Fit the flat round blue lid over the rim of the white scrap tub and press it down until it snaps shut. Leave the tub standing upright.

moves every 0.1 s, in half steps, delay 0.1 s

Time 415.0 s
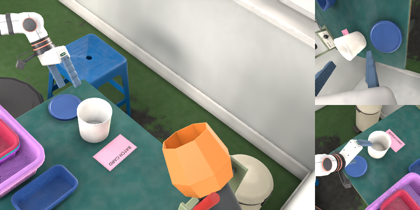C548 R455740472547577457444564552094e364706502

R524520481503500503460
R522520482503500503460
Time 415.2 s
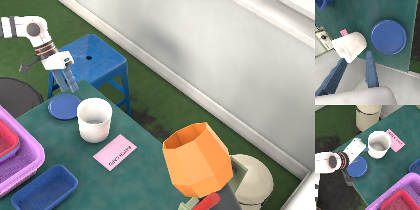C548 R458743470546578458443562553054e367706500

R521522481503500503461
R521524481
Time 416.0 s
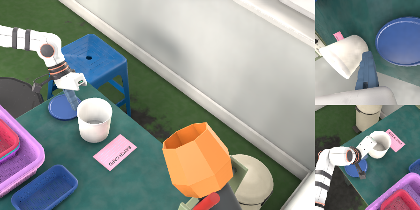C548 R468754461542582461440557556000e380704500

R507520496500500500500
R504518498
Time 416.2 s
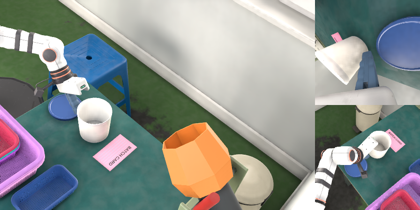C548 R469757460542582462440557556000e382704500

R503516500500500500500
R503512500
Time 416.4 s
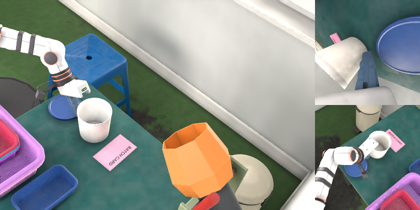C548 R470760459541583462440556556000e384704501

R501510499500500500500
R500510500
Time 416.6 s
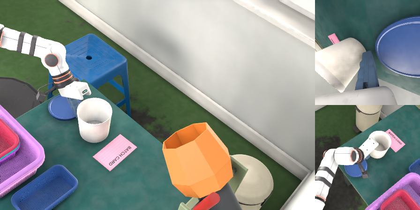C548 R470761459541583462439556556000e385704502

R499508501
R499506501
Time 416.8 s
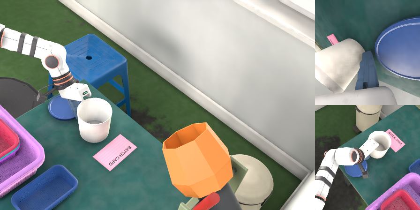C548 R470762459541583462439556556000e385704502

R499504501
R496502504
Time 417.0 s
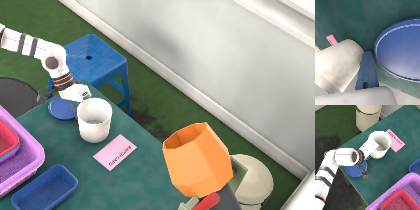C548 R470763459541583462439556556000e385704502

R490500510
R485498516
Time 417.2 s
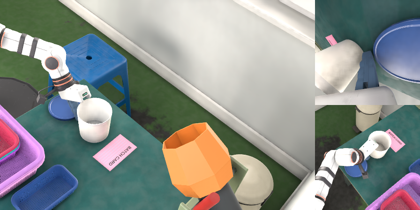C548 R470764459541583462439556556000e385704502

R479498519
R475502523
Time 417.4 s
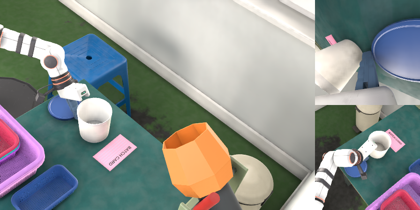C548 R469763461542582462440557556000e383705502

R475504523
R479504519
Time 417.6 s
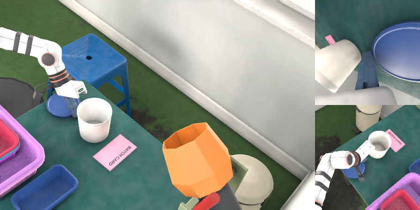C548 R466763463542582462440557556000e380706503

R483504515
R489502509
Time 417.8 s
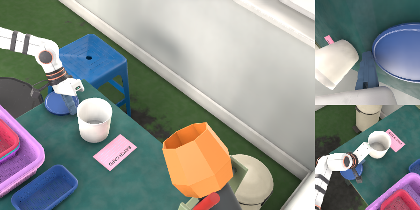C548 R464763465542582462440557556000e377706504

hold
hold
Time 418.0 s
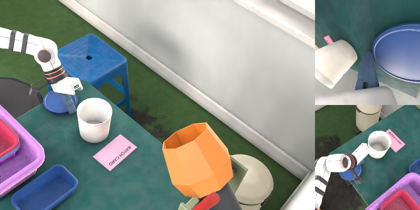C548 R463763466542582462440557556000e376707504

hold
R488482510491498489500
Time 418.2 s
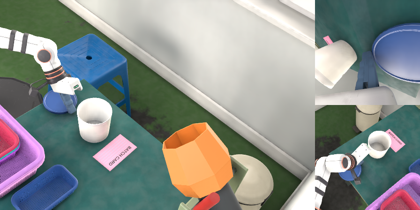C548 R463763466541583462440556556000e376707504

R476462519482496478520
R468462528481494474500
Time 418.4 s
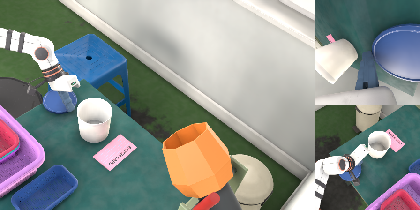C548 R461761467546578459442562553000e373707504

R463474531478494474500
R461484532478494474500
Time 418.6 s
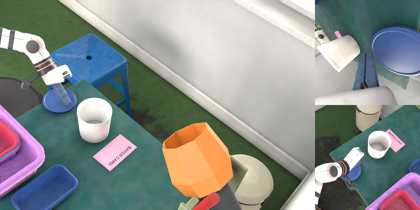C548 R457757470555570454448572547011e364708506

R461488532479494472500
R460494534479494472500
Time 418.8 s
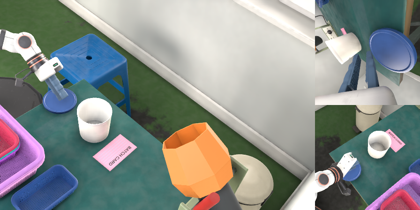C548 R453755474562559449455580539020e356708509

R460500536479494472500
R461506535479494472500
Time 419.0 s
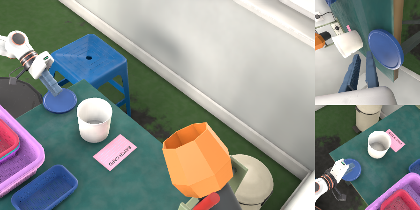C548 R448754477569548446463588531020e349706510

R463512534481492474500
R464518532480492475500
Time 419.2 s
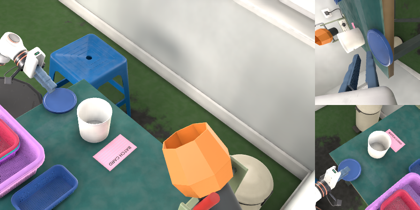C548 R443755481574536444473593523020e345705511

R467522529480492475500
R472530526481492474500
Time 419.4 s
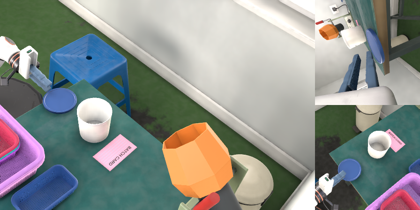C548 R439757484579524443481597515020e343705511

R479538522481492474500
R490540513485494481500
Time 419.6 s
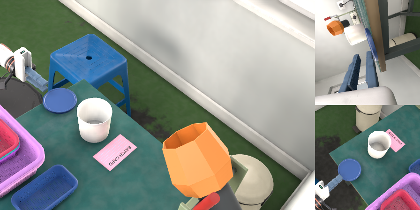C548 R436760487582511444492599507020e345706512

R499534507490496488500
R503520506
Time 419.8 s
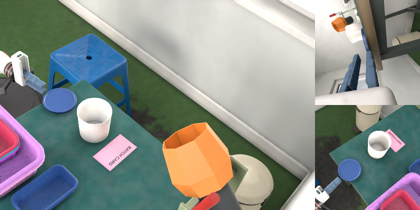C548 R435765488583502445499600501020e352708513

R503508503500498500500
hold
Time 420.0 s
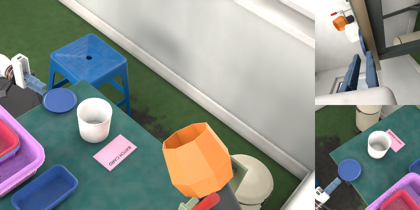C548 R435766488584500445500600500020e357709514

hold
R510498496
